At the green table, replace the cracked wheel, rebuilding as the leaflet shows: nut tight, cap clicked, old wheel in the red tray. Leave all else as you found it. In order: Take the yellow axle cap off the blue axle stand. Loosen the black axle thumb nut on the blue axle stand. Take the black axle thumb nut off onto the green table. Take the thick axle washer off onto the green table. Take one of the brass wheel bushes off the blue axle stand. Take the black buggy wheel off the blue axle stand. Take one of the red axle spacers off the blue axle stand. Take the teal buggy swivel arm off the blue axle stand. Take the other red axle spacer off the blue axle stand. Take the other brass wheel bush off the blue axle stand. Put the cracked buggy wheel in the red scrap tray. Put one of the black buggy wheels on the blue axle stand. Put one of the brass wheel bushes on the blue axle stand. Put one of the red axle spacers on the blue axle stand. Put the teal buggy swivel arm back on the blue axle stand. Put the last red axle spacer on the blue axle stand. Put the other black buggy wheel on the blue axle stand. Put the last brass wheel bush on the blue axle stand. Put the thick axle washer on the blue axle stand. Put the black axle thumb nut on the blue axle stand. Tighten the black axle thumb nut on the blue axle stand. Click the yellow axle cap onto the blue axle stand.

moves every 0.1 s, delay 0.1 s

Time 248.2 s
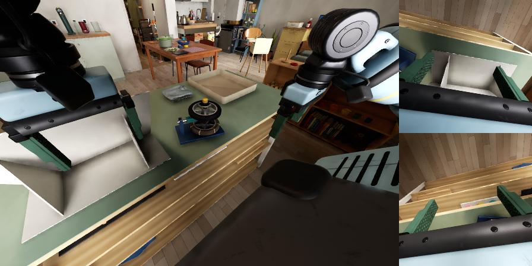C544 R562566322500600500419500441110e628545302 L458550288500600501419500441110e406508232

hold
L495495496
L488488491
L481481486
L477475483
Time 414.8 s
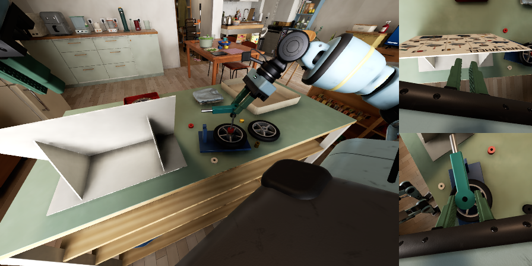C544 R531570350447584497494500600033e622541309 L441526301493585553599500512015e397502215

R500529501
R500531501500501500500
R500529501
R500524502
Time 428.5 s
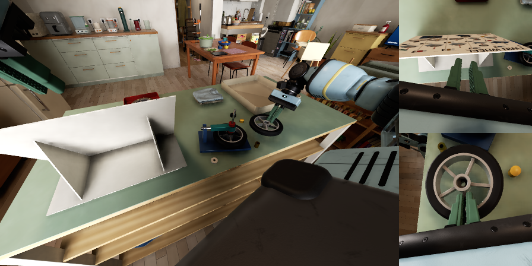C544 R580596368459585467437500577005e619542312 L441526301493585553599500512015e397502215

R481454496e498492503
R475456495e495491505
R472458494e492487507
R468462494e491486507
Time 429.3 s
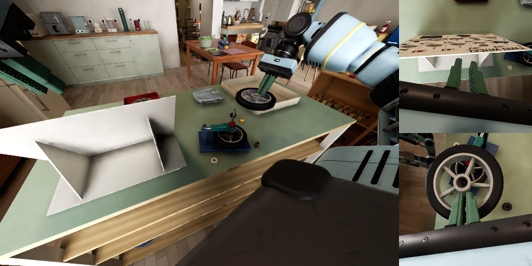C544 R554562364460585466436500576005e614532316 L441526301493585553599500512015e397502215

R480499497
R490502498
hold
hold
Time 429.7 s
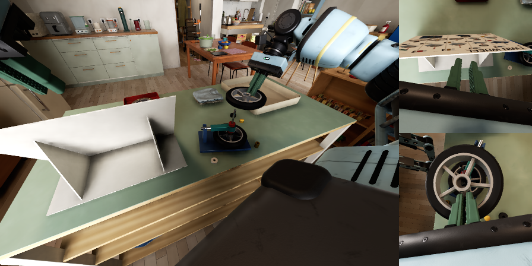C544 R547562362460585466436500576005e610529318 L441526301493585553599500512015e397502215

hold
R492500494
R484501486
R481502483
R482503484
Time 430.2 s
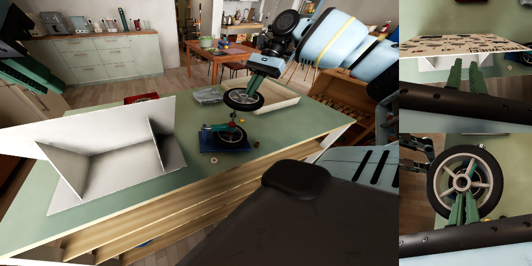C544 R543562359460585466436500576005e611529317 L441526301493585553599500512015e397502215

R488507489
R494510495
R498511499
R500511500
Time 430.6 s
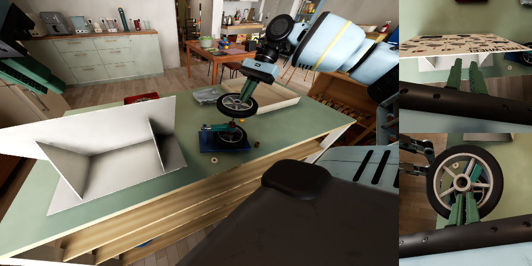C544 R538565354459585466436500577005e611530317 L441526301493585553599500512015e397502215

hold
R500501500
hold
hold
R500512500
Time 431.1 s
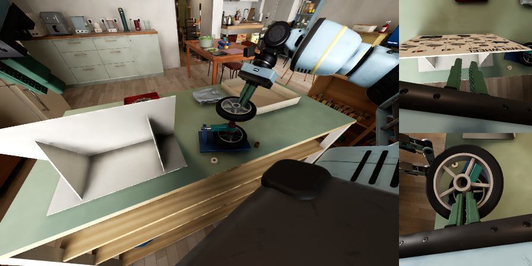C544 R538568354459585466436500576005e612531317 L441526301493585553599500512015e397502215

R500524500
R500529501
R500526501
R500520500
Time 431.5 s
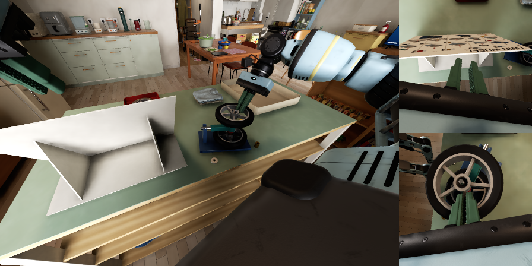C544 R538576354460585466435500576005e612533317 L441526301493585553599500512015e397502215

R500513500
R500506500
hold
hold
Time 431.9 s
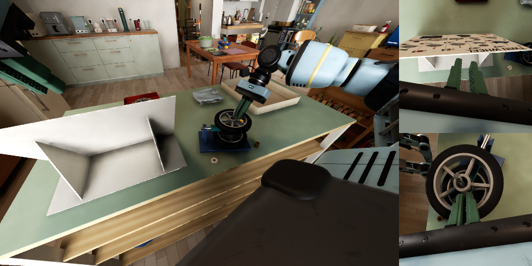C544 R537582354459585466435500576005e612534317 L441526301493585553599500512015e397502215

R500502500500501499510
hold
R500501500500500500500
hold
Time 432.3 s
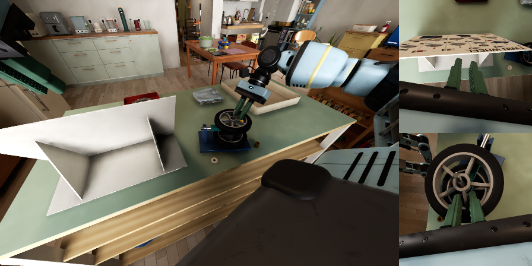C544 R538583354459585466436500577015e613534317 L441526301493585553599500512015e397502215

R500498500
R500491500
R501483499
R506479497500501500500
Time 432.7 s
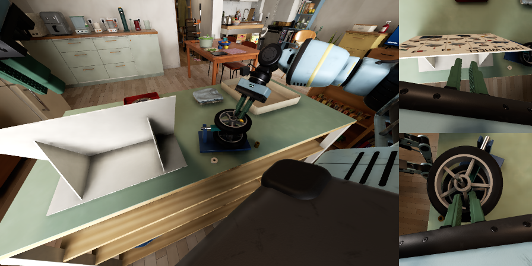C544 R538580354459585466436500577015e612534317 L441526301493585553599500512015e397502215

R512480493500503500500
R523483486500505500500
R533488480500507500517
R534500480500509500500
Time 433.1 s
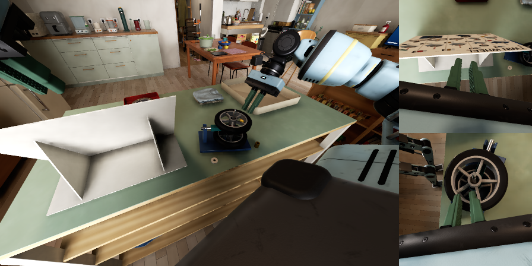C544 R545572350457585469440500580015e618537313 L441526301494585553599500512015e397502215

R531514481500510499500
R525529485499510499500e519539471
R519540490499510500500e515532472
R512543494499509500500
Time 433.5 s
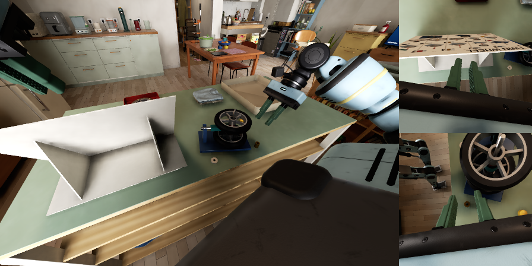C544 R557580342453585475454500589032e628555300 L441526301493585553599500512015e397502215

R506541497500508500500
R503532499500505499500
R501520500500503499500
R500510501
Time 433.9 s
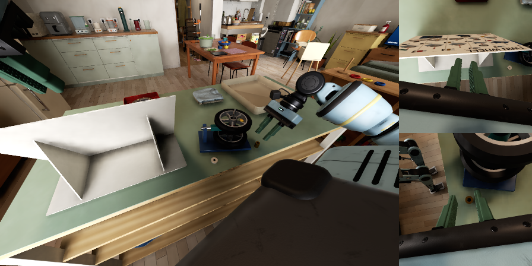C544 R560595341451585480463500593032e632563292 L441525300493585553599500512015e397502215

hold
hold
hold
R499511500
R498521501
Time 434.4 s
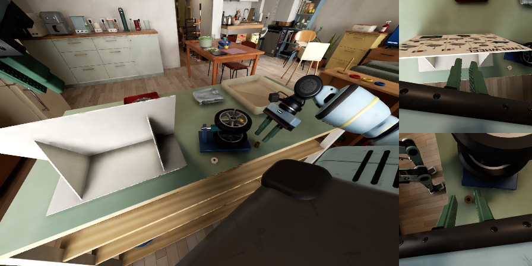C544 R560597341451585480463500593032e632564291 L441525300493585553599500512015e397502215

R499520501
R500514500
R500508500
hold
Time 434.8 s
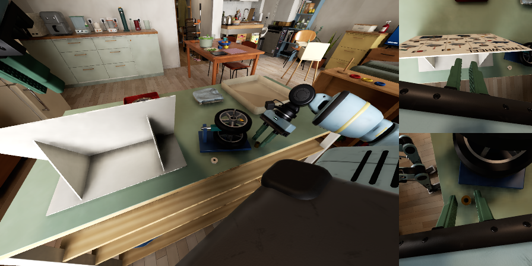C544 R559605341451585480463500593032e632565291 L441525300493585553599500512015e397502215

hold
R500500500500500500468
hold
hold
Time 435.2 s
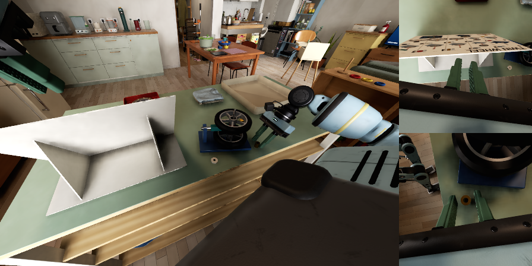C544 R559606341451585480463500593030e632565291 L441525300493585553599500512015e397502215

hold
hold
hold
R500490500
R500479500
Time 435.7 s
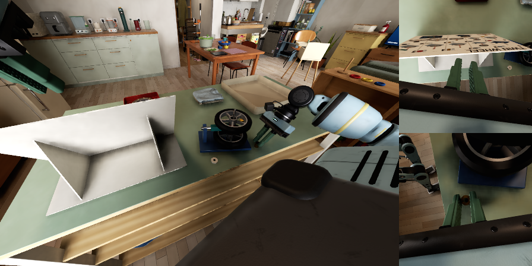C544 R559606341451585480463500593016e632565291 L441525300493585553599500512015e397502215

R500467499
R500459499
R499454500500498500500
R496454501500496500500
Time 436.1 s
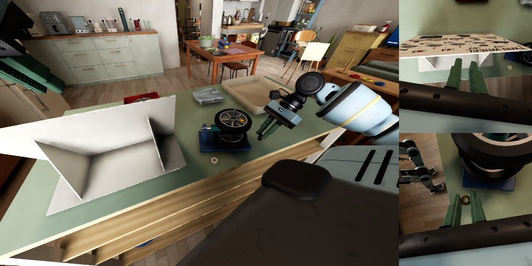C544 R559592341451585481464500593016e631563292 L441525300493585553599500512015e397502215

R489456504500493500500
R481459508500490500500
R473465513500488500500
R468471515500487501500
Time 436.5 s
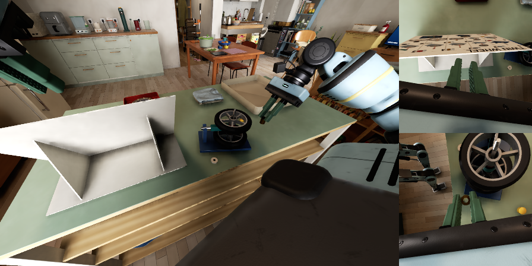C544 R555573343453585476454500589016e627552302 L441525300493585553599500512015e397502215

R465477516500488501500
R466482516500490500500
R474488513500493500500
R483493509
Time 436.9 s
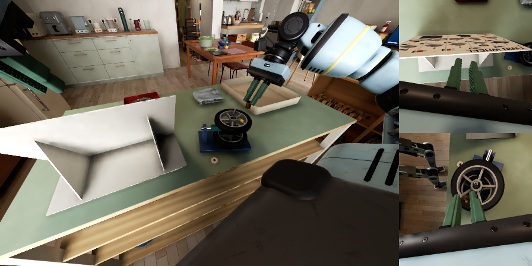C544 R541562350458585467439501579016e615532314 L441525300493585553599500512015e397502215

R493498504501499501500
hold
R501500500500500500500
hold
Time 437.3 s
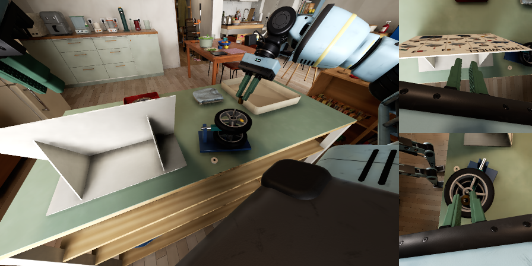C544 R536560353459585467436499577016e611528317 L441525300493585553599500512015e397502215

R499500499
R492503495
R487505491
R490509492
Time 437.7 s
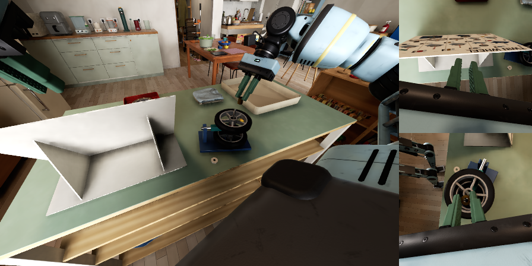C544 R535561352459585466436500577016e611528317 L441525300493585553599500512015e397502215

R495511496e501506501
R498511499e501507501
R500510501
R501506500
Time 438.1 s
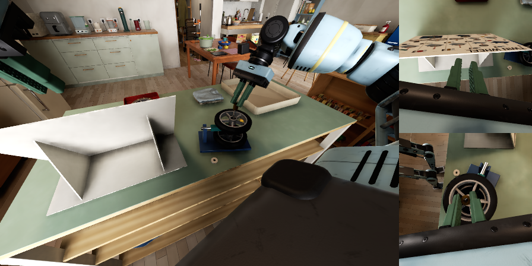C544 R532565350459585466436500577016e611529317 L441525301493585553599500512015e397502215

R500502500
hold
hold
R500511501
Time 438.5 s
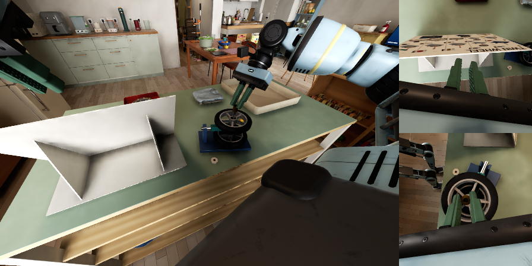C544 R532567350459585466436500577016e611530317 L441525300493585553599500512015e397502215

R500522501
R500522501
R500519501
R500518501
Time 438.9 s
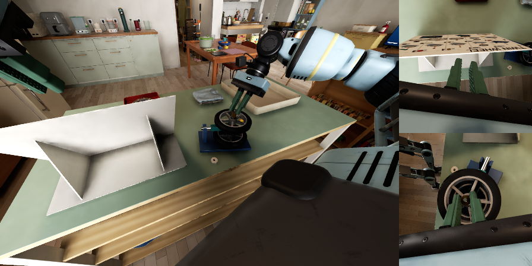C544 R532574350459585466436500577016e611532318 L441525300493585553599500512015e397502215

R500512501
R500506501
hold
hold
R500502501500501500516
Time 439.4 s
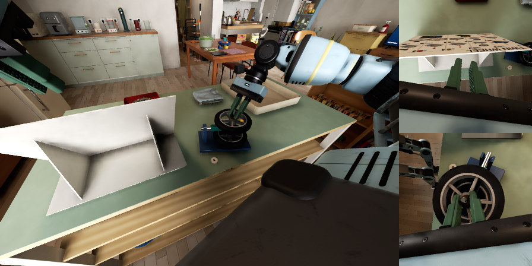C544 R532578350459585466436500577016e612533318 L441525300493585553599500512015e397502215

hold
hold
R501502500
R501501500
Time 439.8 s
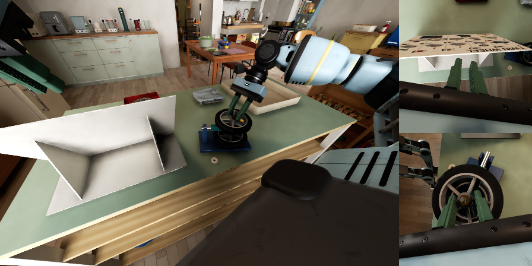C544 R532578350459585467437500577032e612533317 L441525300493585553599500512015e397502215

R501493500
R500485498501499499500
R494483489502498497500
R487487479504497495508
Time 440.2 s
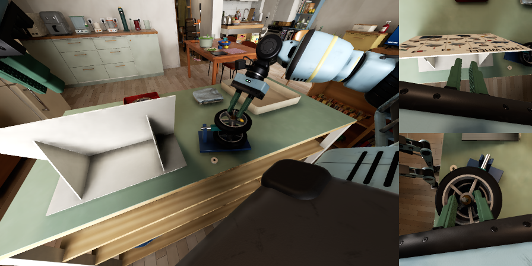C544 R531574349460585467436500577032e612532317 L441525300493585553599500512015e397502215

R481493470507495492500
R477501464509493490500
R477514463511491489500e482485509
R480525467512491488500e478486511
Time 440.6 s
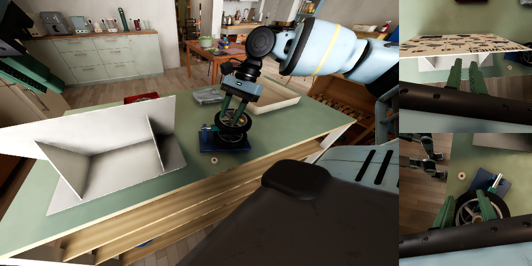C544 R523572335474593475429500571040e608526319 L441525300493585553599500512015e397502215

R484536474513491488500
R488543481513492489500
R493546488511493491500
R496544494509494493500
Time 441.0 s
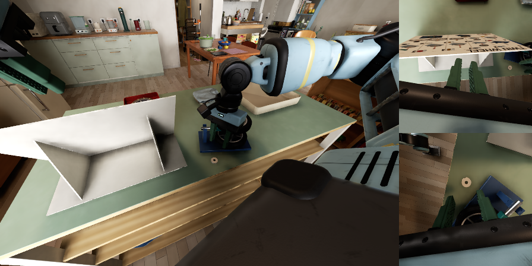C544 R516589325494599491421500561040e597520324 L441526301493585553599500512015e397502215

R499534498507496496500e482504509
R500522500504498498500e490506506
R500510500
hold
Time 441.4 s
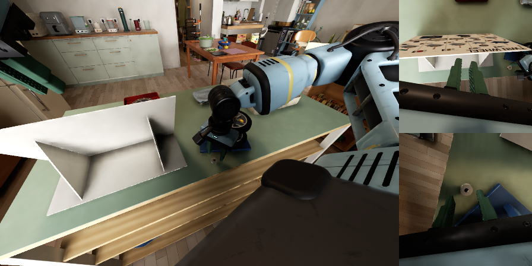C544 R516602324500600500417500556040e588520328 L441526301493585553599500512015e397502215

R500500500
hold
R500502500
R499510500
R498518501
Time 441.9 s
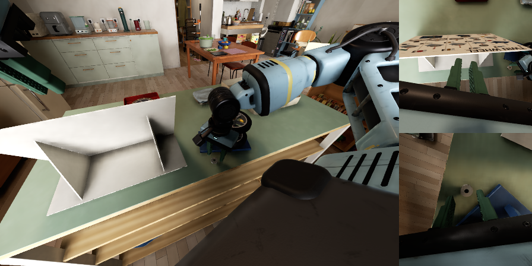C544 R515603324500600500417500556040e588521328 L441526301493585553599500512015e397502215

R499518501
R500514500
R500507500
hold
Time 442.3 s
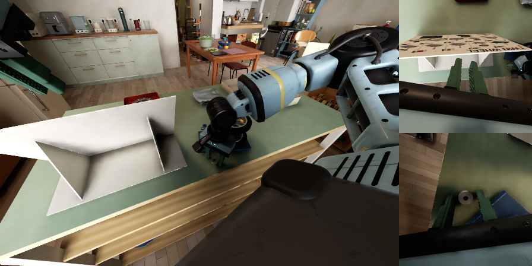C544 R515610324500600500417500556040e585523330 L441526301493585553599500512015e397502215

hold
R500501500500499500460
hold
R500501500500500500500
hold
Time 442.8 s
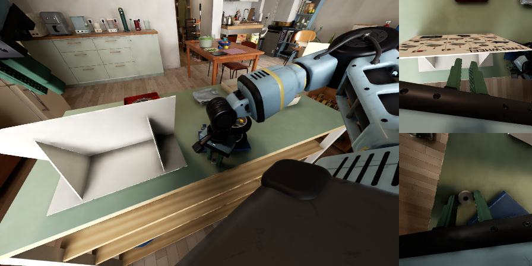C544 R515610324500600500417500556025e585523330 L441526301493585553599500512015e397502215

hold
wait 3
R500490500
R500478500500498500500
R501465501500486500500
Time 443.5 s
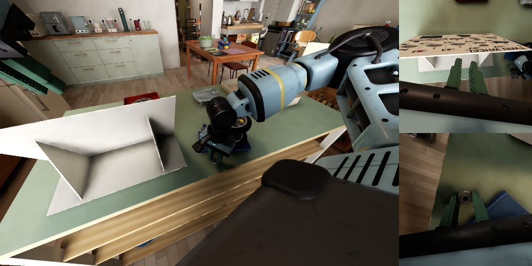C544 R515609324500600500417500556025e585522329 L441526301493585553599500512015e397502215

R502457501500473500500e513489491
R502456502500464500500e512493492
R503461504500461499500
R505465507500460499500
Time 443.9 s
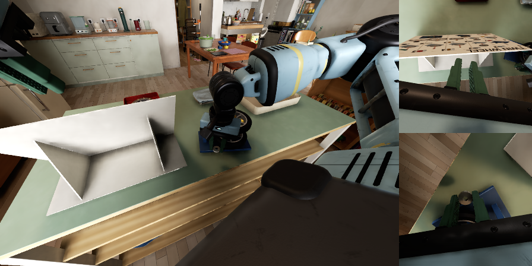C544 R516591324499600500403499523025e591518326 L441525300493585553599500512015e397502215

R506468508500459500500
R506470509499459500500
R507472511500460500500
R510474515500460500500e507504498
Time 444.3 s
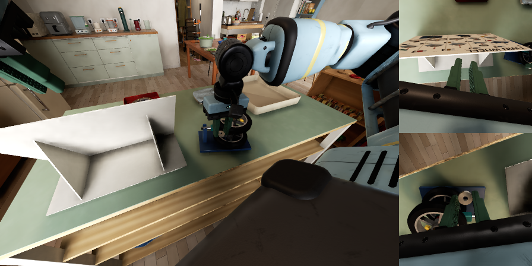C544 R518576328500600500407499463025e595515323 L441525300493585553599500512015e397502215

R512476518500459500500
R514480521500459500500
R516483525501460500500
R519490530501461500500
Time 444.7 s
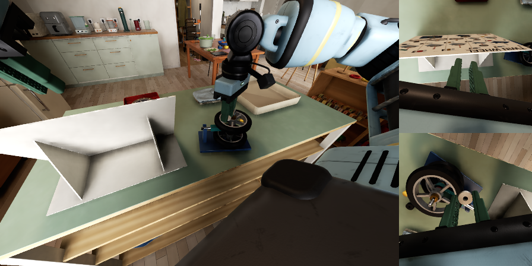C544 R523566336500600499446499416025e598517322 L441526301493585553599500512015e397502215

R520497531501464500500
R517502526500473500500
R512504518500484499500
R506503509501493499500
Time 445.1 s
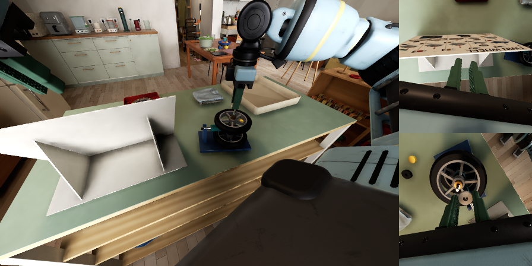C544 R531564348500600499494499400025e602520321 L441526301493585553599500512015e397502215

R502501502501498500500
hold
hold
hold
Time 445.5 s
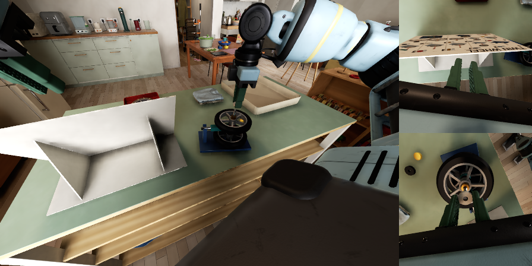C544 R533564350500600500501500400025e603521321 L441526301493585553599500512015e397502215

hold
R499500500
hold
R499501500
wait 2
